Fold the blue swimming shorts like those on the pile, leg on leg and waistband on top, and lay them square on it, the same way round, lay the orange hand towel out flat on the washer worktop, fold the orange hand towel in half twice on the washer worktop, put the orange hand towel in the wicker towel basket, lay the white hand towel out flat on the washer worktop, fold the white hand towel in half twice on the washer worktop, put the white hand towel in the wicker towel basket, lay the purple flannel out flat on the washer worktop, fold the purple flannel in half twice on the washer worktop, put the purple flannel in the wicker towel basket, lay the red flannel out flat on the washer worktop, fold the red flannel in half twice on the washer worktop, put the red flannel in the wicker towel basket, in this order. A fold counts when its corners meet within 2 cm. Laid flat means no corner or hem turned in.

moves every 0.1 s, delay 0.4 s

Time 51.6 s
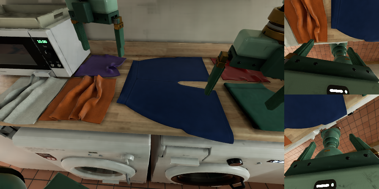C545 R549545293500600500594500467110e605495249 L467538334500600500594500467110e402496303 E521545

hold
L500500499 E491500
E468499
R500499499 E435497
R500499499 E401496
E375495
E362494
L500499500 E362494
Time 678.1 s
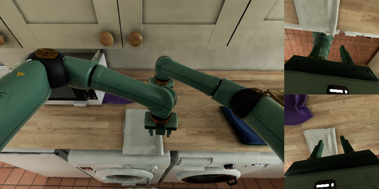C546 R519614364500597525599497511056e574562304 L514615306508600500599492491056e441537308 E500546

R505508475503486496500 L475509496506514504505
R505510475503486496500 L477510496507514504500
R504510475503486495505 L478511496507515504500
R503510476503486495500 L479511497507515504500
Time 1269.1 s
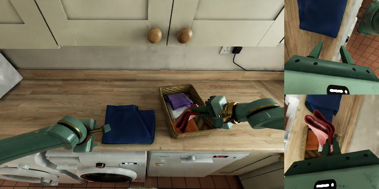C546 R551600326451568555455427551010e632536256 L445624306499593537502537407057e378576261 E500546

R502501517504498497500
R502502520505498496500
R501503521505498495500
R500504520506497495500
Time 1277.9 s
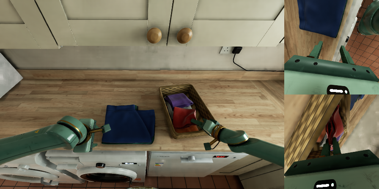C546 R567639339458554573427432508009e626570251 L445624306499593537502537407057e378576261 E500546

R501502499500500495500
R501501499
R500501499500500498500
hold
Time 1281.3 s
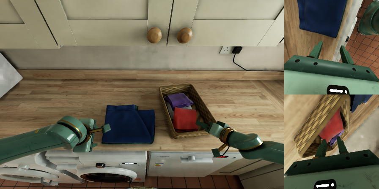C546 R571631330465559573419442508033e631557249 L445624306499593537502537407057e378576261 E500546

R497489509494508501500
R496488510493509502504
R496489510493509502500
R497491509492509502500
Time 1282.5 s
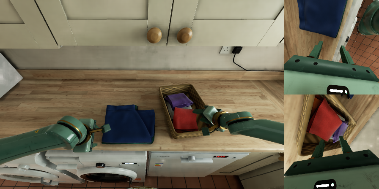C546 R568623338481575564434442548048e628556260 L445624306499593537502537407057e378576261 E500546

R497497506492509504500
R498497506492509504504
R499497506493509503500
R498498506492509503500
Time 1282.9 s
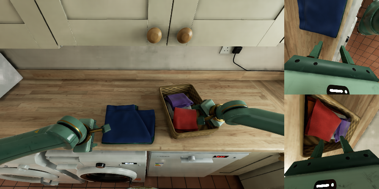C546 R567622341484580558443445561052e627556263 L445624306499593537502537407057e378576261 E500546

R498498505492509504500
R498499504492509504503
R499499503493508504500
R499499503494506503500
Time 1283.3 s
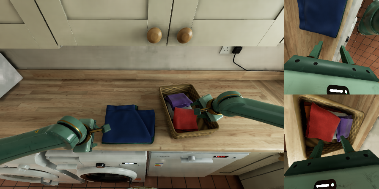C546 R566621344487586549457451575056e623556270 L445624306499593537502537407057e378576261 E500546

R500500502496505502500
R500500501497504501500
hold
hold
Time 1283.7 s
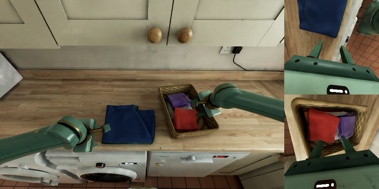C546 R565621346487590541469457585059e621556273 L445624306499593537502537407057e378576261 E500546

hold
hold
hold
R501500500
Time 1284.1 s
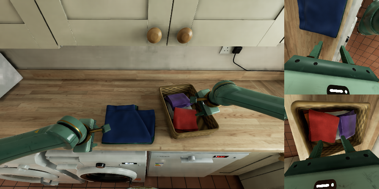C546 R565621346488591539472459587059e620556274 L445624306499593537502537407057e378576261 E500546

hold
R500500499
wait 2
R497497492500501500503
R493494484500503500504
R489492476500505500500
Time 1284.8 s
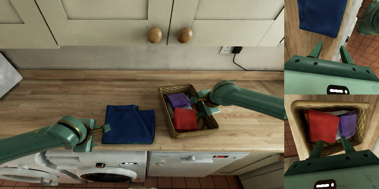C546 R565621346488591539472459587059e621556274 L445624306499593537502537407057e378576261 E500546

R487491471499505500500e505494495
R487490469499505500500
R486489469499506500504
R486490469499506500500
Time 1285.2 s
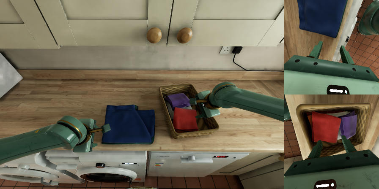C546 R563619340489591539476459588063e622555272 L445624306499593537502537407057e378576261 E500546

R486490470499506500500
R488491472499505500500
R489492477499504500500
R492494483499503500500
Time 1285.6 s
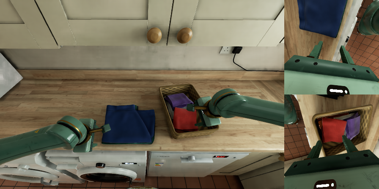C546 R557615326492592539483460590067e623553271 L445624306499593537502537407057e378576261 E500546

R494496487499502500503
R497498493
hold
hold
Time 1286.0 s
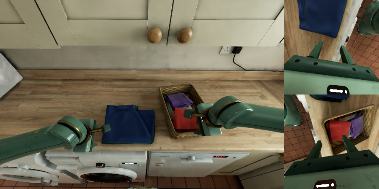C546 R553612316495592539489461591067e623553272 L445624306499593537502537407057e378576261 E500546

hold
hold
hold
hold
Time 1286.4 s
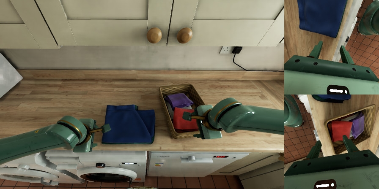C546 R552611315495592539490461592070e623554272 L445624306499593537502537407057e378576261 E500546

hold
hold
hold
hold
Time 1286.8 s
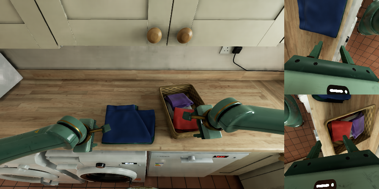C546 R552611315495592538490461592070e623553272 L445624306499593537502537407057e378576261 E500546

hold
hold
hold
hold
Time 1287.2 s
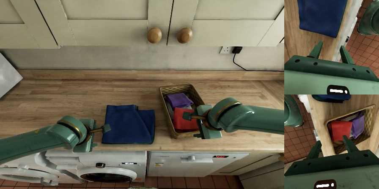C546 R552611315495592538490461592070e623553272 L445624306499593537502537407057e378576261 E500546

done
